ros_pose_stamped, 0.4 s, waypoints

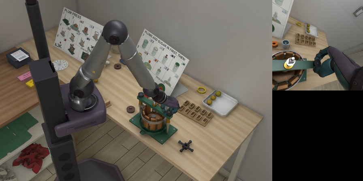R 459 -144 188, -1 0 -100, 99 -12 -1, 23, tips 14 29 124, 24 65 125, 7 68 125, -10 43 56, -22 41 51. Base. Camera -184 -1083 1391, 32 66 -68, 90 -43 1
pose: {position: {x: 0.4589, y: -0.1443, z: 0.1878}, orientation: {x: -0.747, y: -0.665, z: 0.002, w: 0.002}}
gripper: {position: 0.0231}
thumb: {thumb_x: 0.0135, thumb_y: 0.0288, thumb_z: 0.1241}
index: {index_x: 0.0237, index_y: 0.0655, index_z: 0.1250}
middle: {middle_x: 0.0070, middle_y: 0.0682, middle_z: 0.1248}
ring: {ring_x: -0.0100, ring_y: 0.0434, ring_z: 0.0556}
little: {little_x: -0.0217, little_y: 0.0414, little_z: 0.0511}
base: {forward: 0.0000, left: 0.0000, turn_left: 0.000}

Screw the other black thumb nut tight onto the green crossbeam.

pose: {position: {x: 0.4603, y: -0.1458, z: 0.1888}, orientation: {x: -0.816, y: -0.578, z: 0.002, w: -0.003}}
gripper: {position: 0.0000}
thumb: {thumb_x: 0.0274, thumb_y: 0.0600, thumb_z: 0.1110}
index: {index_x: 0.0207, index_y: 0.0502, index_z: 0.1197}
middle: {middle_x: 0.0052, middle_y: 0.0538, middle_z: 0.1190}
ring: {ring_x: -0.0102, ring_y: 0.0437, ring_z: 0.0553}
little: {little_x: -0.0213, little_y: 0.0414, little_z: 0.0512}
base: {forward: 0.0000, left: 0.0001, turn_left: 0.001}
